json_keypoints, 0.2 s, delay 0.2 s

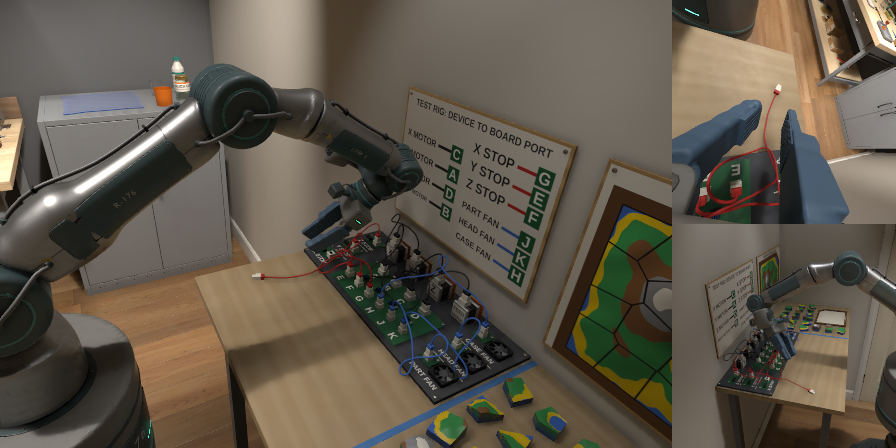R 462 353 119, -71 11 -69, -8 97 23, 29. Base. Camera 431 -500 628, 9 87 -49, 100 -8 5
{"arm": {"points": [547.9, 340.0, 202.6, 464.4, 329.5, 113.6, 460.5, 377.0, 125.1]}, "base": [0.0, 0.0, 0.000]}

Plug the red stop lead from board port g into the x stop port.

{"arm": {"points": [478.3, 345.6, 126.0, 375.6, 336.2, 59.9, 376.6, 384.1, 69.6]}}
